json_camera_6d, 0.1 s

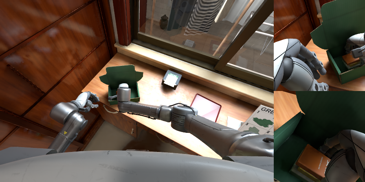R -104 27 920, -1 50 87, -12 -86 49, 58, tips 12 13 133, 26 87 135, 7 87 136, -11 88 131. L -244 72 735, 33 39 86, 15 88 -45, 16, tips 16 -34 134, 25 -67 135, 7 -67 136, -11 -67 131. Base. Head 2 58. Camera 816, 0 -53 -85
{"right": {"position": [-0.104, 0.027, 0.920], "rotation": [-0.993, 0.101, -0.065, -0.120, -0.861, 0.494], "gripper": 0.058, "thumb": [0.012, 0.013, 0.133], "index": [0.026, 0.087, 0.135], "middle": [0.007, 0.087, 0.136], "ring": [-0.011, 0.088, 0.131]}, "left": {"position": [-0.244, 0.072, 0.735], "rotation": [0.931, -0.281, -0.232, 0.153, 0.879, -0.452], "gripper": 0.016, "thumb": [0.016, -0.034, 0.134], "index": [0.025, -0.067, 0.135], "middle": [0.007, -0.067, 0.136], "ring": [-0.011, -0.067, 0.131]}, "base": [0.000, 0.000, 0.000], "head": [0.035, 1.014]}

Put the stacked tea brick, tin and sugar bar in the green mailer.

{"right": {"position": [-0.103, 0.026, 0.920], "rotation": [-0.993, 0.101, -0.065, -0.120, -0.861, 0.494], "gripper": 0.071, "thumb": [0.012, 0.008, 0.133], "index": [0.026, 0.093, 0.135], "middle": [0.007, 0.096, 0.135], "ring": [-0.011, 0.093, 0.131]}, "left": {"position": [-0.244, 0.072, 0.734], "rotation": [0.931, -0.281, -0.232, 0.153, 0.879, -0.452], "gripper": 0.016, "thumb": [0.015, -0.034, 0.134], "index": [0.025, -0.067, 0.135], "middle": [0.007, -0.067, 0.136], "ring": [-0.011, -0.067, 0.131]}, "base": [0.000, 0.000, -0.001], "head": [0.035, 1.014]}
